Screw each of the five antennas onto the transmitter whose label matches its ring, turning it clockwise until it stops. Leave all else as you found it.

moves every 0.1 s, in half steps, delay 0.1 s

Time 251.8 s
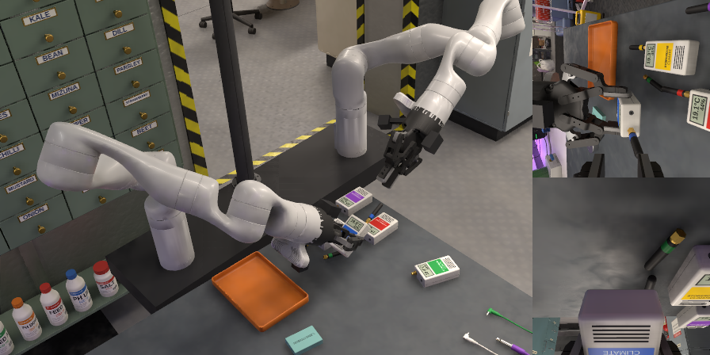C536 R524727492553572544438498579044e413639472 L545706512438557446535581547024e632668624

R530524467466512542500 L504498502542464534500
R525524471472510535500 L504498502540464534500
R519526479477508525500 L504500502540464534500
R509530486485506515500 L500498502540466532500
R506530496 L502498502537466530500
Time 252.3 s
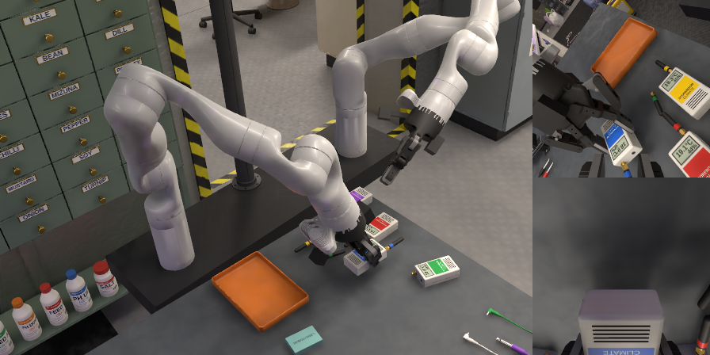C536 R531735484529594520446499584044e437630485 L545705512438557447487559579024e628659626

R500526498 L502498502527474525500
R498522502 L502498502519484517500
R500512500 L502500500510490508500
R500508502500500500520
R500502500 L496500502500500500500
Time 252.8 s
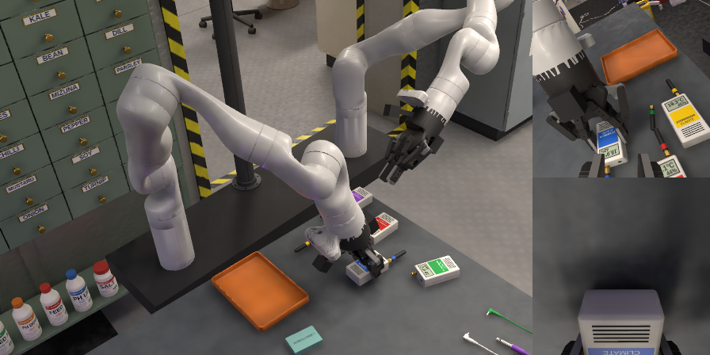C536 R531741484528594518447500585044e439631484 L546705513438558447463538585024e625655628

L500500500
hold
R500500500
hold
hold
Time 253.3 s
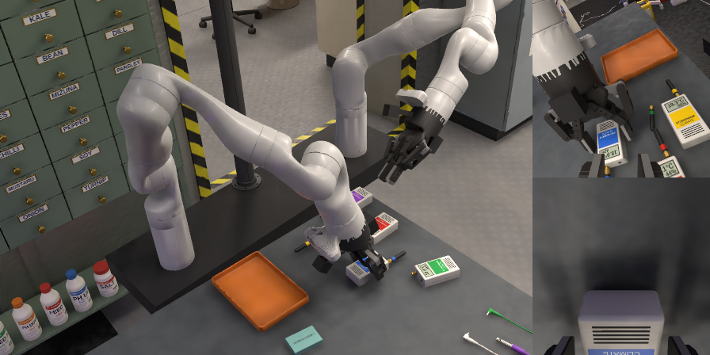C536 R531741484528594518447500585064e439631484 L546705513438558447463539585024e626655628

hold
R496488498 L500500500500500500491
R492474494
R488458491500498500500
R482452491500494498500
R473450485500482492500 L494502498502500498500
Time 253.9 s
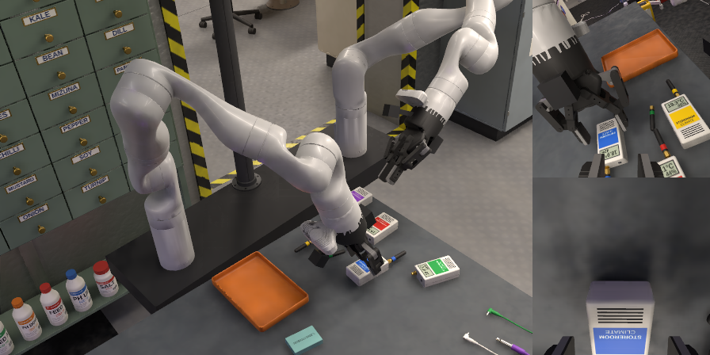C536 R528733482529594518445501584064e434629486 L546705513438557447463539585017e626655628

R465454486497470488460 L486506495508500494500
R457456482497460482500e422518464 L471514485515500485500
R455450484497454478500e407538442 L461522482523498477500
R451452478495456478500e407550438 L451522478527498473500
R455452482493456478500e420544454 L451522478529496471500
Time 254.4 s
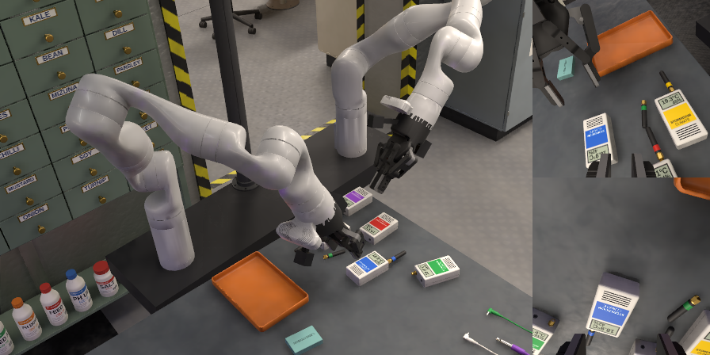C536 R517719478537589526420516558036e412634477 L537709509448574458468529590015e610642615

R457454480495458478500 L451524478529496471500e400468413
R457454482495460476500 L449528478529496469500e407492404
R457454482493460476500 L451536476529496469500e397504399
R455452482491458474500 L447540476529496469500e387514397
R455450482491458472500 L449546476529494469500
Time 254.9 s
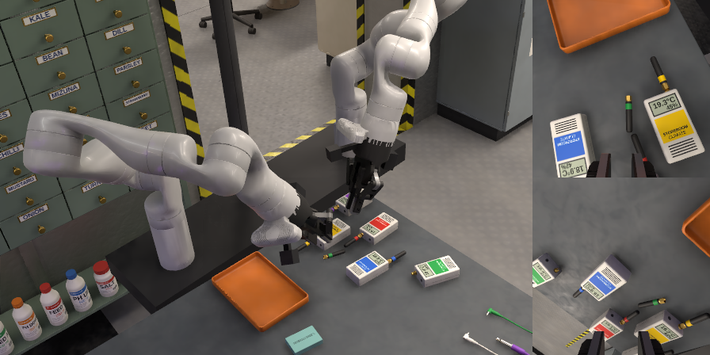C536 R504705473545582535411540521024e394643470 L524718502473594480470512595015e582640588

R453452480491460472500 L449548478527496469500
R457456482491464474500 L455546482523496471500
R463460484491468476500 L465542486519496477500
R478474491493478484500 L480530491511498485500
R490490494498490494500 L494518496
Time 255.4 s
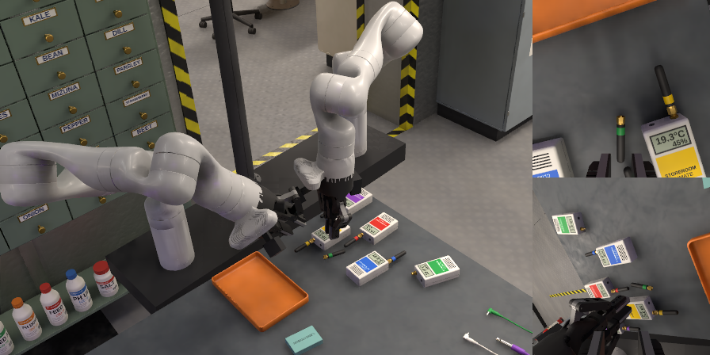C536 R493694468551575542421560490024e383653466 L514728498495600498468500595015e555652569

hold
R500500500
hold
hold
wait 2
L500504500500502500500
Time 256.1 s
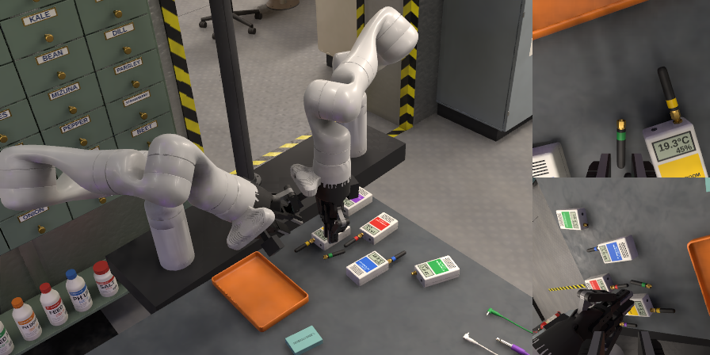C536 R493693468551575543421560488024e384653466 L514729498495600498468500595015e555652568

L500510500
L500526500
L498538500
L498546500
L498544500
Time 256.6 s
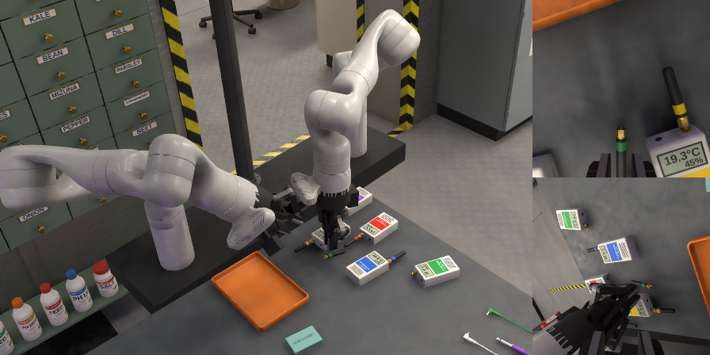C536 R493693468551575543421560488024e384653466 L513737498495600498469500595015e556654567

L500534500
L498522500
hold
hold
L500500500500500500493
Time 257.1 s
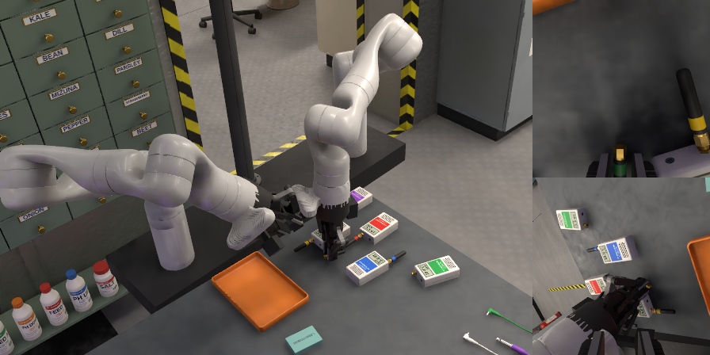C536 R493693468551575543421560488024e384653466 L513742498495600498469500595015e557655566

L500500500500500500485
hold
hold
hold
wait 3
L500490500
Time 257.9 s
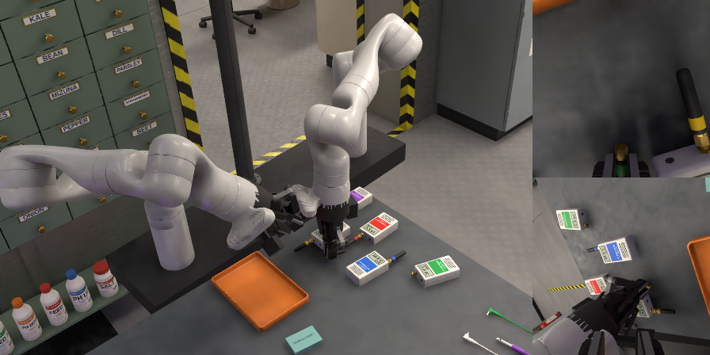C536 R493693468551575543421560488024e384653466 L513742498495600498469500595007e557655566

L500476500
L500460500500498500500
L500456500500494502500
L504466500498478504500
L506482500498462504500
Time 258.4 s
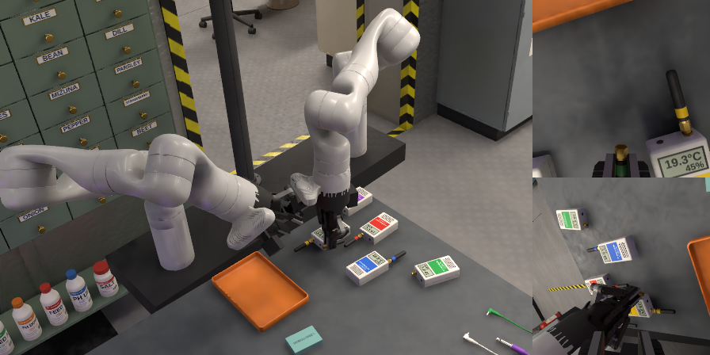C536 R493693468551575543421560488024e384653466 L513733498494600497461500592007e556651569

L508490500500450508500e497470522
L508488500500442510500e486456533
L510484500498438510500e480452539
L508486502500438510500e474454537
L510486500501436512500e470458535
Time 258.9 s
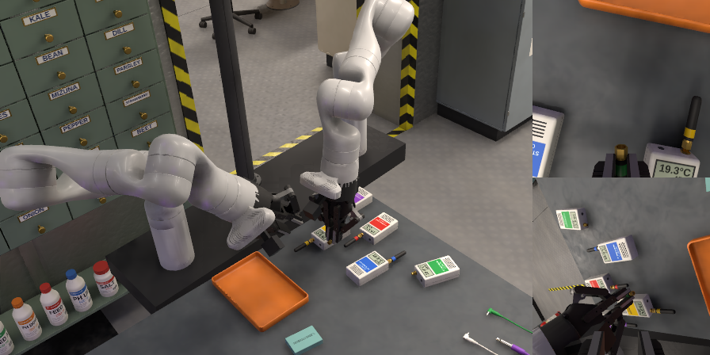C536 R493693468551575543421560488024e384653466 L515730498488599493419495558007e552641577

L512484497501438514500e472464533
L510486500503440514500e483474527
L510486500505440514500
L508486500505440514500
L510488500505440514500
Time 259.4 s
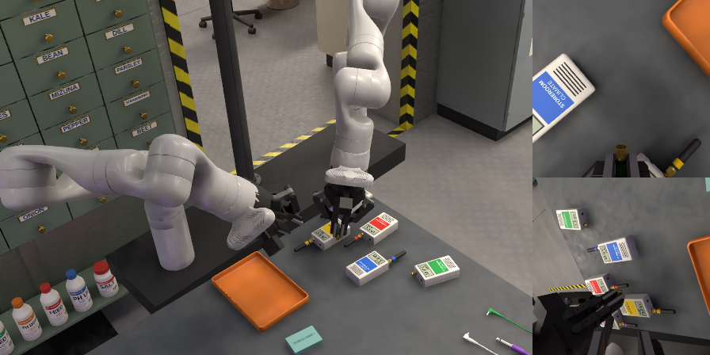C536 R493693468551575543421560488024e384653466 L518726498482597486402482501007e548633584

L510486500507440516500
L510486502507440518500
L510486500509440518500
L510486500509440518500
L510488500511440520500
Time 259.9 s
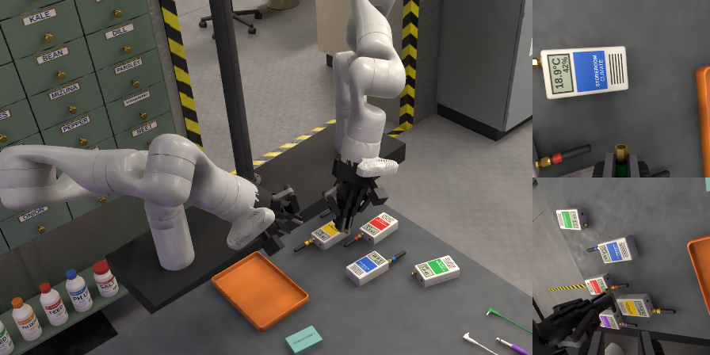C536 R493693468551575543421560488024e384653466 L521722498476595481422469446007e549629589

L510486502509440520500
L510486500511440520500
L508488500513442521500
R502502502 L510486500513442523500
R506504506502502500500 L510488502513442523500
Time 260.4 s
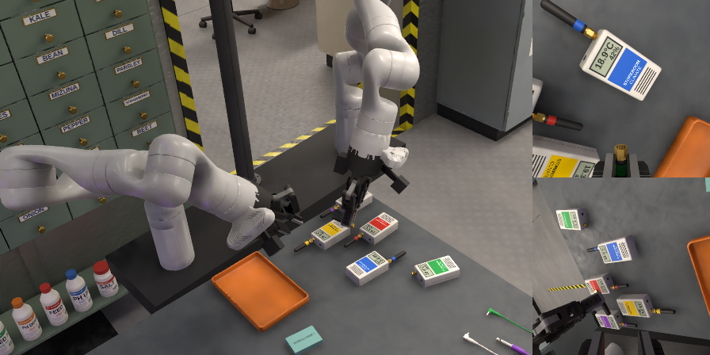C536 R493693468551575543421560488024e384653466 L523719497470592476466466412007e549627593

R521510517508506500500 L510486500513442523500
R535518530516510499500 L508486500515444523500
R550526542522516499500 L508488500517444525500
R558530549526520497500 L508486500517444525500
R565532553528520497500 L510486502517446525500
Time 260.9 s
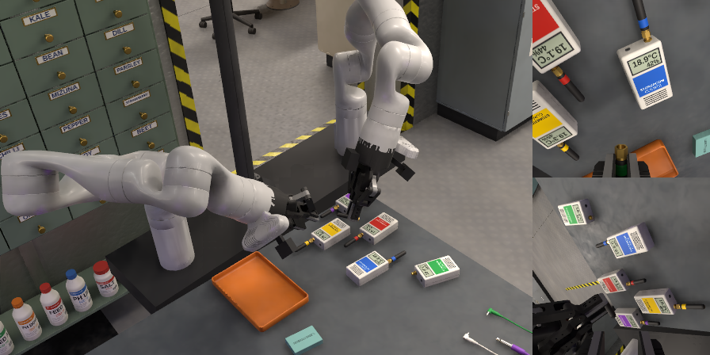C536 R504699478556567548421561508024e385656463 L526715498464588469532481407007e548624598

R563528553528518499500 L510486500517448527500
R548524542522514499500 L510490500515458521500
R535518530516510499500 L506494502511470516500
R519510517510506500500 L500496500504484508500
L500498498502494504500
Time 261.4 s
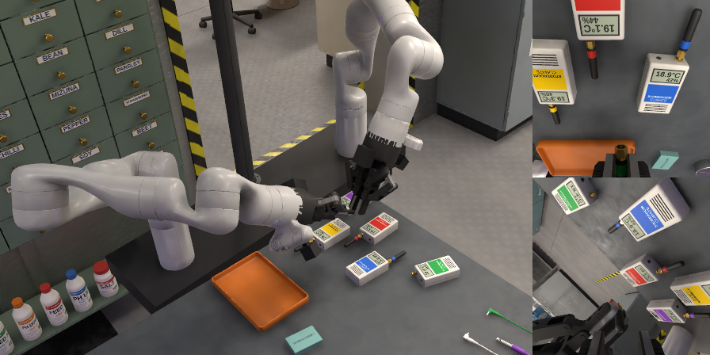C536 R516705488562558553423557527024e390660459 L528712498460585466564499423007e549622600

R500500498 L498500500
L502502500500500500500
hold
R500500500
hold
R504502502
R508504506
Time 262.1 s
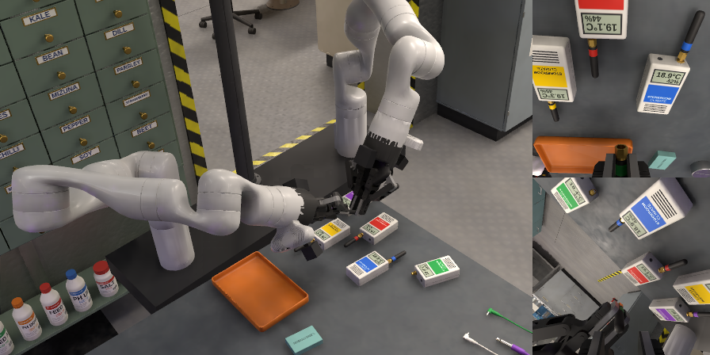C536 R516705488562558553423558528024e389660459 L528712498459585466564500424007e549623600

R515510511
R521518517
R523520519
R521518517
R513510511
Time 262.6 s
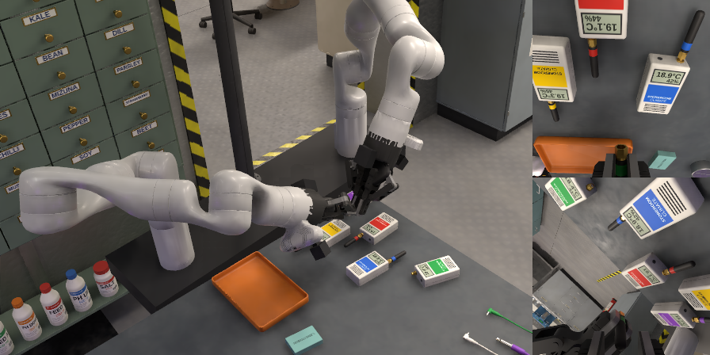C536 R521709492562558553423557528024e394661458 L528712497459585466564500423007e549623600

R506504504
hold
R500500500
R500500500500500500476
R500500500
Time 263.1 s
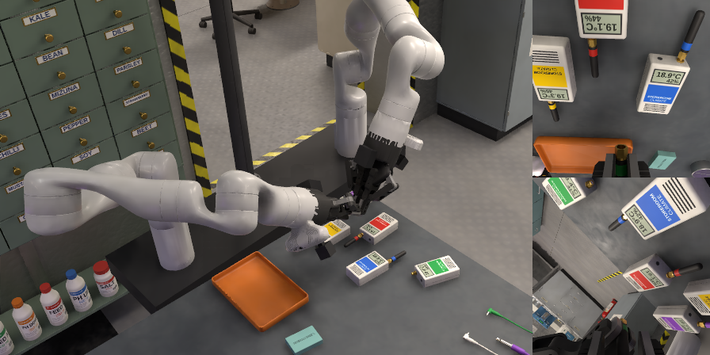C536 R523710493562558553423558527024e395661458 L528712498459585466564500423007e549623600

hold
hold
hold
hold
hold
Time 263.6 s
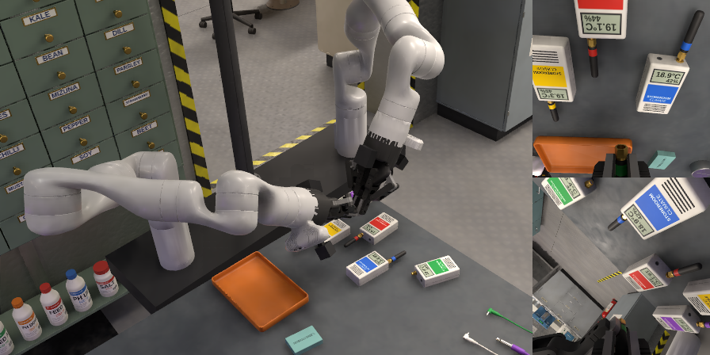C536 R523710493562558553423558528008e395661458 L528712497459585466565500424007e549622600

hold
hold
hold
L498500500500500500516
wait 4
L502500500
R498498498 L504500502
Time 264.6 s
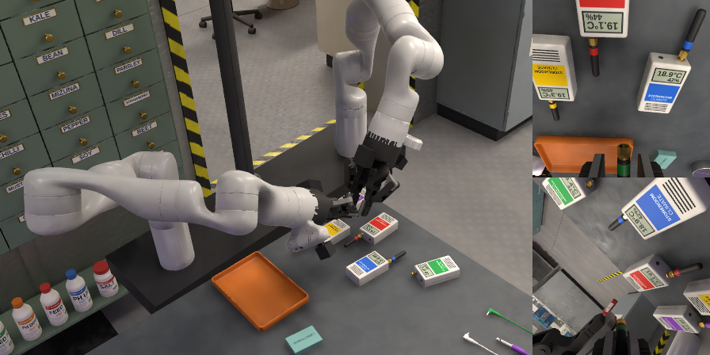C536 R523710493562558553423558528008e395661458 L528712498459585466564500424024e549622600

R494496496 L506502504
R488490491496496496500 L510502508500500500540
R479480483487488489500 L517504513500502498500
R475478477479480481500 L523508511496510496500
R477482483469470473500 L524510503490526490500
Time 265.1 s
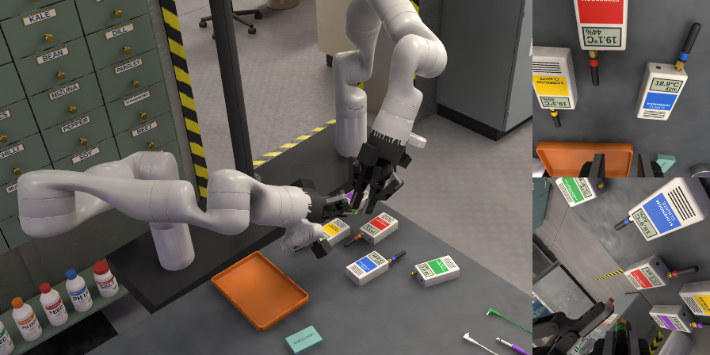C536 R518706489563557553427566515008e390663457 L531713500460585466562498421028e550622601

R485488487465466470500 L524512497485538487500
R490492492465468472500 L520508493483544485500e531512486
R494496496467470474500 L522508489481546483500e531514484
R496496496473474477500 L521510487481546483500e525516483
R496496496477480481500 L519510487481546483500e523516481
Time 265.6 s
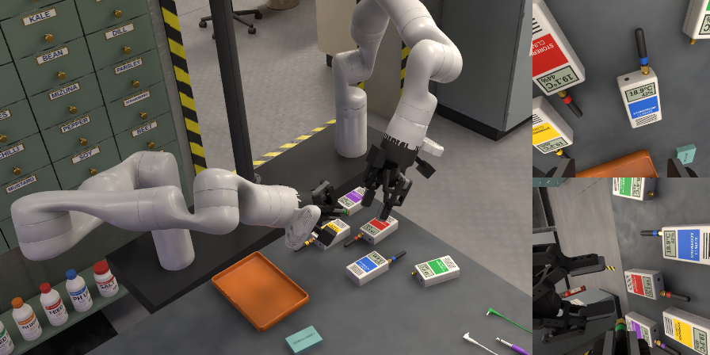C536 R515704487563557553447581475008e388671454 L537716498459586468528479406064e556624598

R496498498485486487500 L519508487481546483500
R498498500494494494500 L520510489481548485500
R500500500498498498500 L522510489481548485500
L520510489481546485500
R500500500 L519508487481546485500
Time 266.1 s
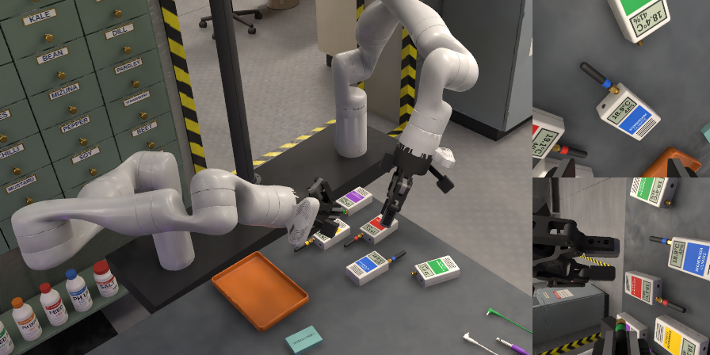C536 R515704487563557553456582463008e388674452 L543718494459587472475459412064e564630592

L522512489481548485500
L522510489481548487500
L519508487481548487500
L519510487481548487500
L519510487479546487500
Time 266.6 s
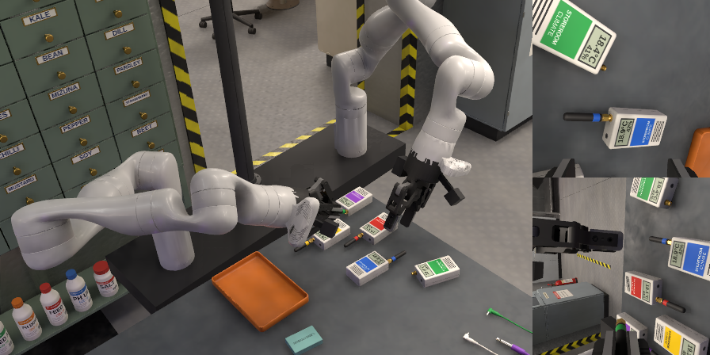C536 R515703487563557553456582463008e388674452 L549721491459588476433453443064e571636587

L520510489481548489500
L520508489481548489500
L523512489481548489500
L517508487479548489500
L519510487479548489500
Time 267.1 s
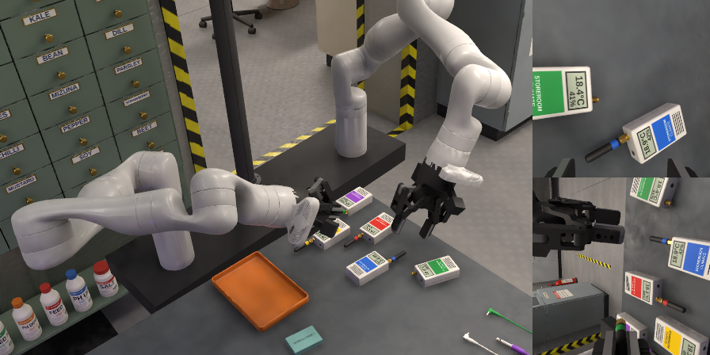C536 R515704487563557553456582463008e388674452 L554724488458588479411455489064e577643582

L522510489481548489500
L520510489481548489500
L517508487481548489500
L519508487482546491500
L520512489482546491500
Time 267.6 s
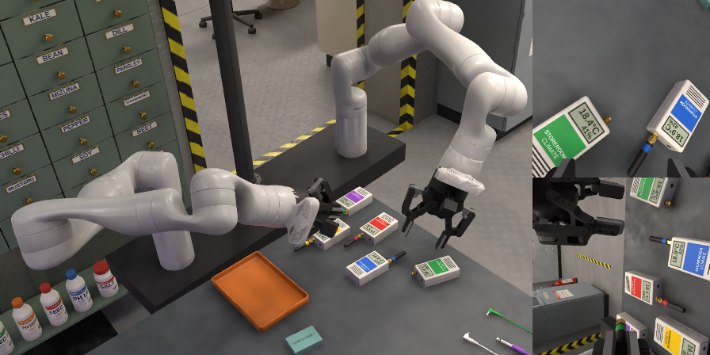C536 R515704487563557553456582463008e388674452 L560726485458589482414467539064e581652577

L518512489482546491500
L518508489482546493500
L518510489482546493500
L520510489482546493500
L517508487484546493500
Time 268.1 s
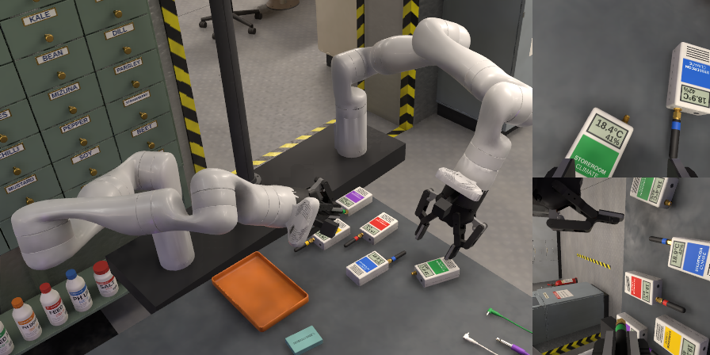C536 R515703487563557553456582463008e388674452 L565728482458589485439484577064e583662571

L518510489484544493500
L516510489484544493500
L516508491486536495500
L508506494490526496500
L506504496494514496500
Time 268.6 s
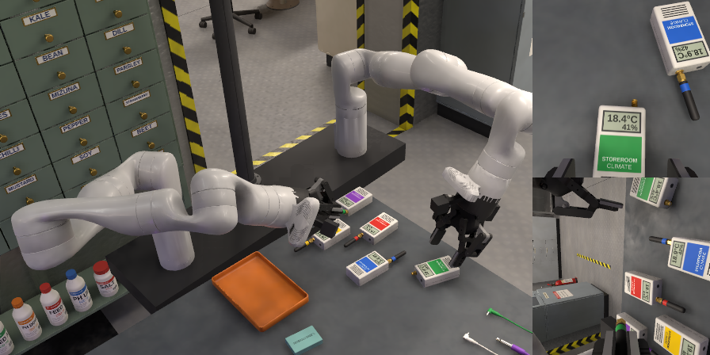C536 R515703487563557553456582463008e388674452 L570730479458590487470499595064e580677562

hold
hold
hold
hold
L500504502
L496510504500498500500
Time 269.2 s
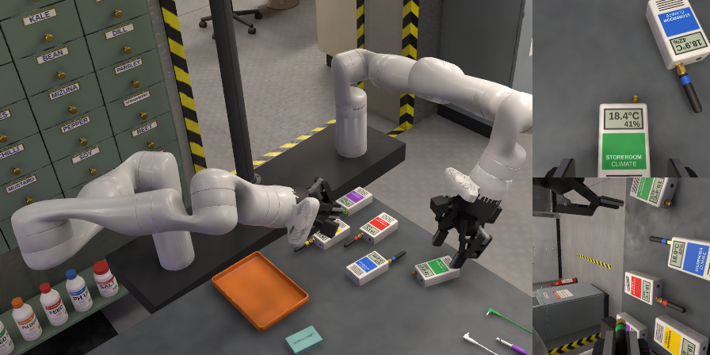C536 R515704487563557553456582463008e388674452 L570731479458590488472500596064e580677562

L490520500
L484530497
L482538495
L486532495
L490522496
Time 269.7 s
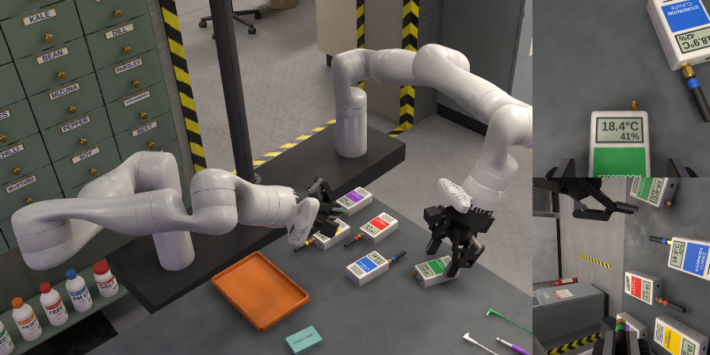C536 R515704487563557553456582463008e388674452 L566739478458590488471500596064e583672565

L494512498
hold
L500500500
L500500500500500500470
hold
hold
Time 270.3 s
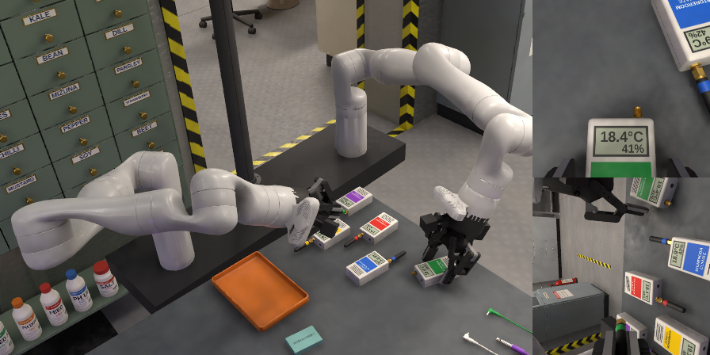C536 R515703487563557553456582463008e388674452 L565741478458590487471500596064e583672565

hold
hold
hold
hold
hold
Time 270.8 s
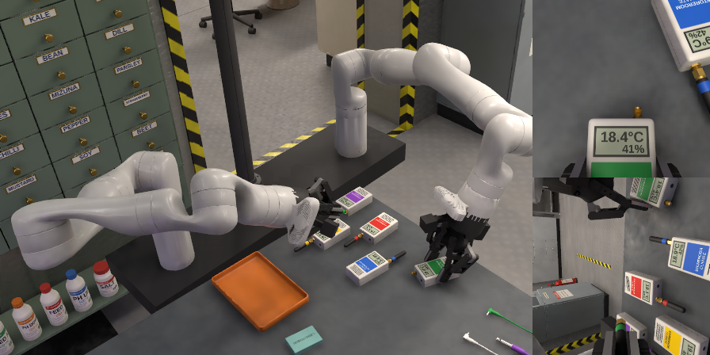C536 R515703487563557553456582463008e388674452 L565741478458590487471500596044e583672565

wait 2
L500490500
L500476500
L496460502498500502500
L494454504498498504500
L492466510496494506500
L487482515494492508500
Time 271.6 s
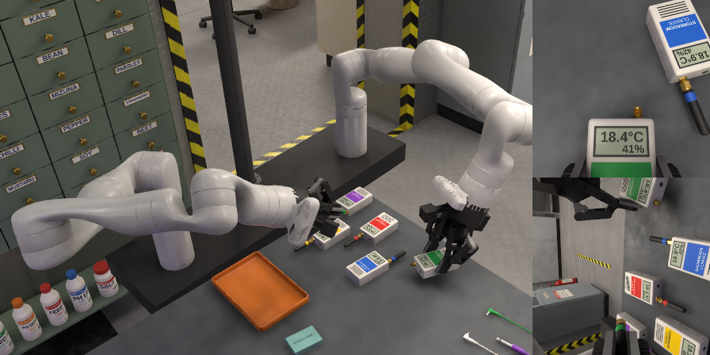C536 R515704487563557553456582463008e388674452 L564733479457589486470501595044e583667568

L481492519492492510500
L481490519492490510500
L483488519493490512500
L475488525491488514500
L471488531489486519500
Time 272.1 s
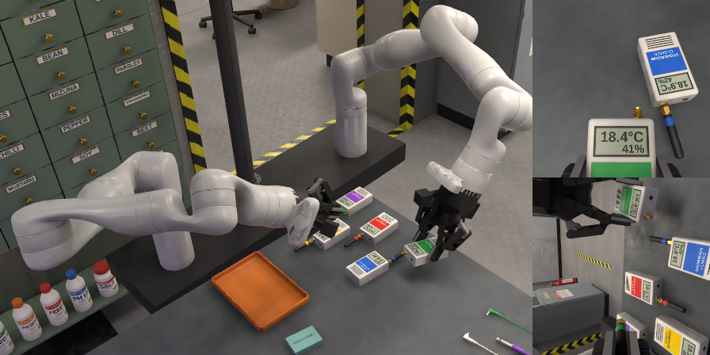C536 R515704487563557553456582463008e388674452 L559730484450583476462504592044e591652583

L468484534487486521500
L470486533489484521500
R504504504 L462484538487484523500
R508506506 L458482542485482527500
R512508509 L458482544485482529500
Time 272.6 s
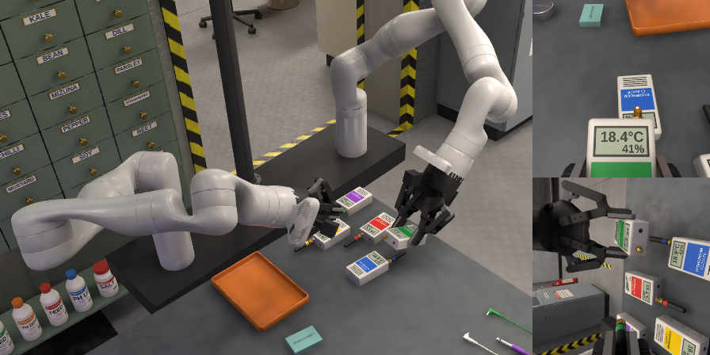C536 R515704487563557553456582463008e389675452 L549726493440568459447505585044e601643602

R519516513 L460482544485482531500
R525524521498500500500 L462482542487484529500
R523520519 L475490529491490520500
R515512511498502500500 L489494513
R506506504
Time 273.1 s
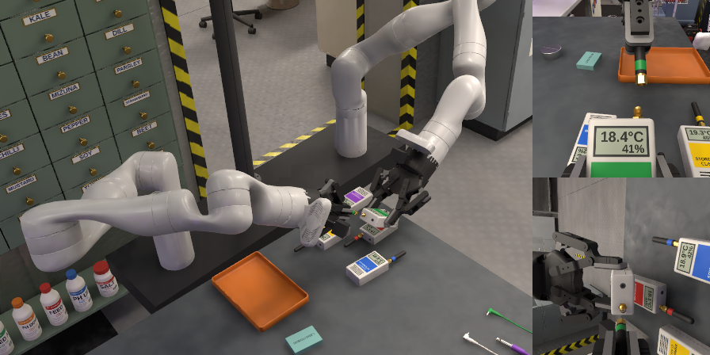C536 R520708491563558552456582463008e393675451 L540722503434550444436501577044e614647614

hold
hold
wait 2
R500502502
R502504504
R504504506
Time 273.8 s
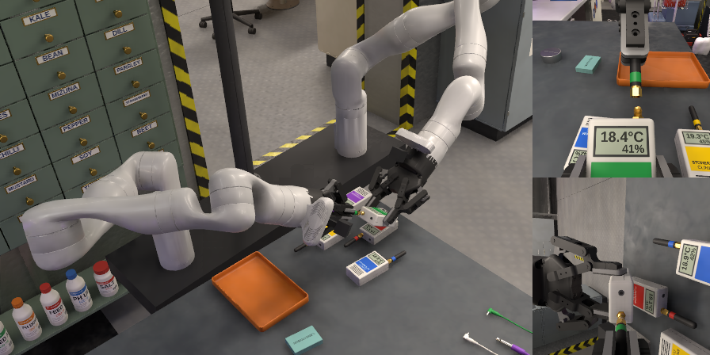C536 R521709492563558552456581462008e393674451 L539722503433549444436500577044e614647615

R504504506
R504504504
R504504504
R504504504
R502504504
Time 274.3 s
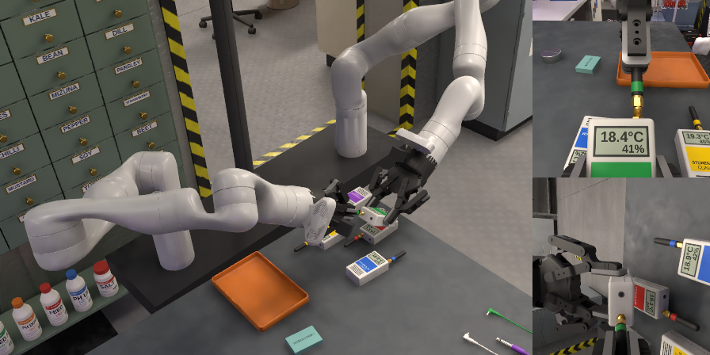C536 R522710493563558552456581462008e394674451 L539722503433549444436500577044e614647615

R502502502
R500500502502502504500
R500500502515512513500
R500500502527524523500
R502502500535534530500 L500500500500498500500
